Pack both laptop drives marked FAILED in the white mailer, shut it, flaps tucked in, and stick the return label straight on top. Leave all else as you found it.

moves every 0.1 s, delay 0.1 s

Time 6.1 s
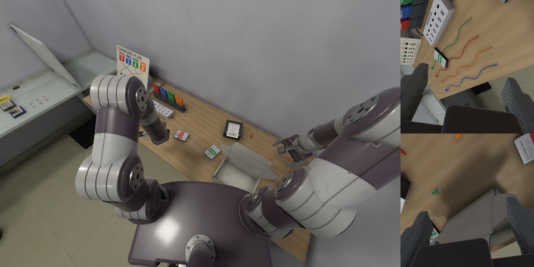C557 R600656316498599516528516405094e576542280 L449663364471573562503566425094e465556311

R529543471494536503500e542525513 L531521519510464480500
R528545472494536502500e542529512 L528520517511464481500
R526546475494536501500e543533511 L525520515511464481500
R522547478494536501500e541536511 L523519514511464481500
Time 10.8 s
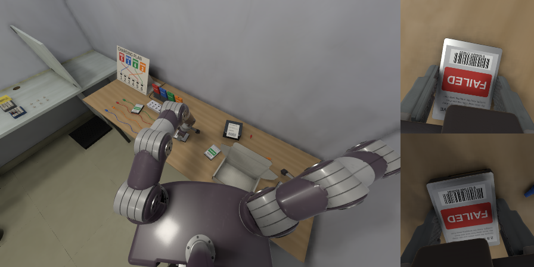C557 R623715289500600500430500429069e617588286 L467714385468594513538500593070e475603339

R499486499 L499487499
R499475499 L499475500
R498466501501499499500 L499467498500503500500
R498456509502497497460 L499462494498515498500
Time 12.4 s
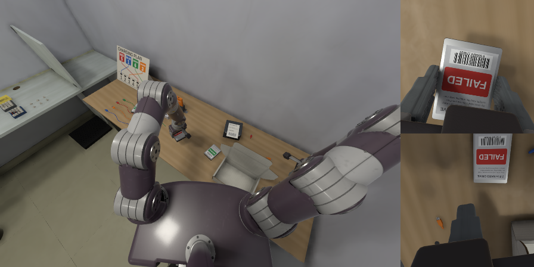C557 R619681303512599508444514418000e596557288 L465689374484596523583500556070e468572329

R495517476496508507540
R495525477496510508540
R495527484496510508540
R497518491497506505540
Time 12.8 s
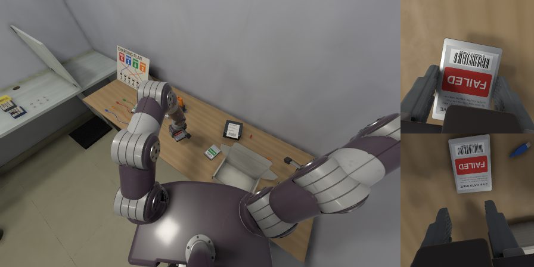C557 R617691295502600501433502426073e604565287 L465689374484596523583500556070e468572329

R498506497499502502521
hold
hold
R506512493500500499500
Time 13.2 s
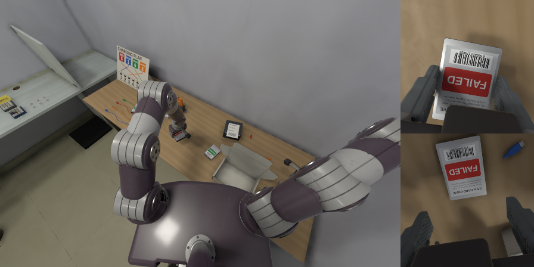C557 R617693294500600500431500427094e605567287 L465689374484596523583500556070e468572329

R512527488
R513537487
R511540489
R506536492
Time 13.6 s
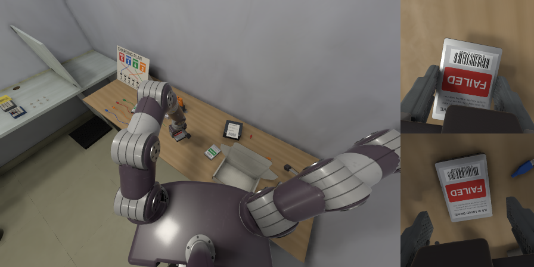C557 R622707290500600500431500427094e614580286 L465689374484596523583500556070e467572329

R502527496
R500514498
R499504499
hold
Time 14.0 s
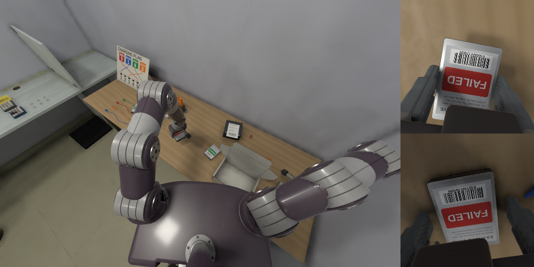C557 R623715289500600500431500427094e617588286 L465689374484596523583500556070e468572329

R499499499500500499460
R499499499500500500460
R499499499500500500460
R500500499500500500490
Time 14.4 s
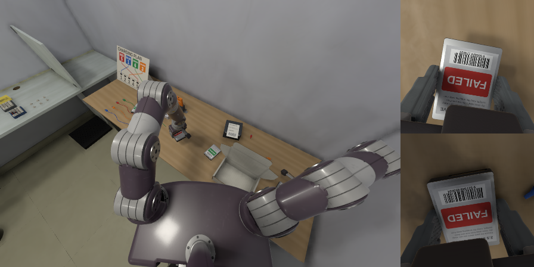C557 R623715289501600500431500427069e617588286 L465689374484596523583500556070e468572329

R499499499500500500490
R499499499500500500490e488502495
Re488502495
Re488502495
Re488502495
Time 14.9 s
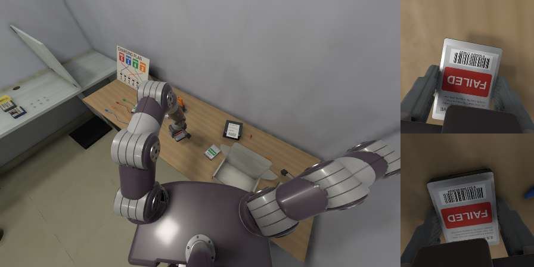C557 R623715289501600500431500427069e617588286 L465689374484596523583500556070e468572329

Re488502495
Re488502495
Re488502495
Re488502495
Re488502495
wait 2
R499494499 L497494488500515499500
R499486499 L495489476501531499500
R499475499 L493485465502537499500
R498466500501499499500 L491483458502536500500
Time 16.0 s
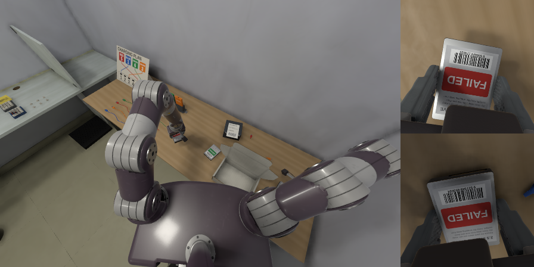C557 R623712289500600500431500427069e615583285 L464687368492596528595499530070e462567319

R497456508502497497500 L492485460503536501500
R496449519503494494500 L494489469504534501500
R493447529504490492500 L496495482503521500500
R489448535504487492500 L498498493501508500500
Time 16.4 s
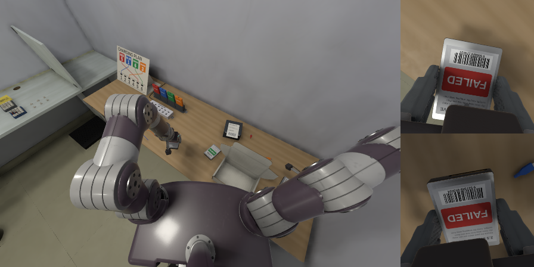C557 R622692295507600504436508423069e603564287 L462681354507594534598500481070e456565303

R484450539505486492500
R479451541505484492500
R473455540504478493500 L499499500
R468458539503472493500
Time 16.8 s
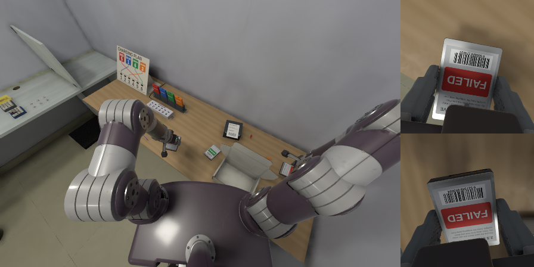C557 R615672310517598514457520412069e585548287 L462681353507594533598500478070e456565302

R464460538501466493500
R460463537500461493500
R457466536499459492500
R455468535500458492500
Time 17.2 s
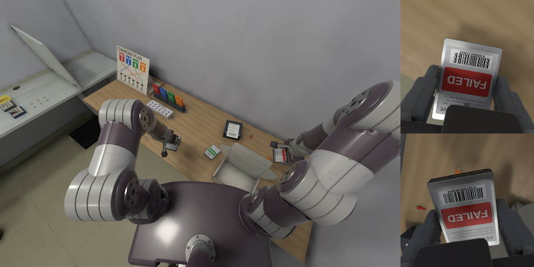C557 R601656325518595524508523403069e569540283 L462681354507594533598500478070e457565302

R454469534500458492500
R453470532500458493500
R453472530500458492500
R453474528501458492500
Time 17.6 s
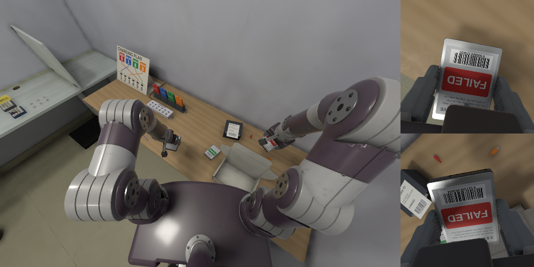C557 R583644338512594532565517426069e558536278 L462681353507594533598500478070e457565302

R455476524500459492500
R460478521500459492500
R468484516498459492500
R477489511497461492500
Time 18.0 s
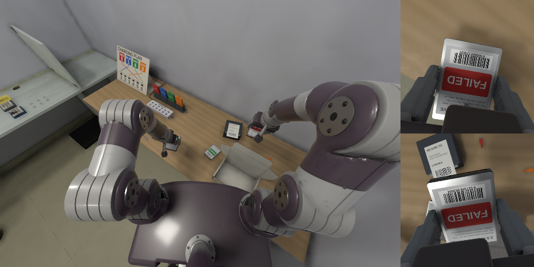C557 R566635348503593536597506476069e554535276 L462681353508594533598500478070e457565302

R487493506498475494500
hold
hold
hold
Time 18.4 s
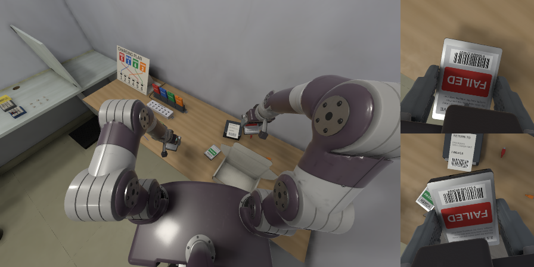C557 R561633350499594534600499506069e554535277 L462681353508594533598500478070e457565302

hold
hold
R501499499 L500498498
L500497498
hold
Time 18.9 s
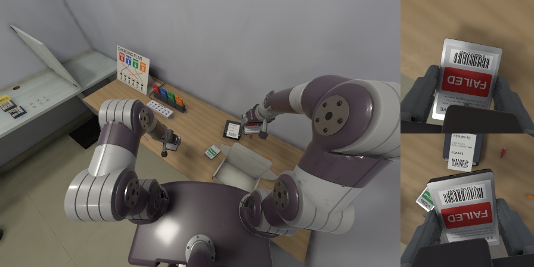C557 R561633350499594534600499506069e554535277 L462681353508594533598500478070e457565302

hold
hold
B499500499
B495500492
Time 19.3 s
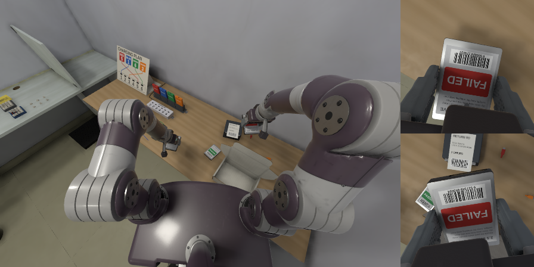C557 R561633350499594534600499505069e554535277 L462681353508594533598500478070e457565302

B488501480
B480503465
B471504451
B465505440
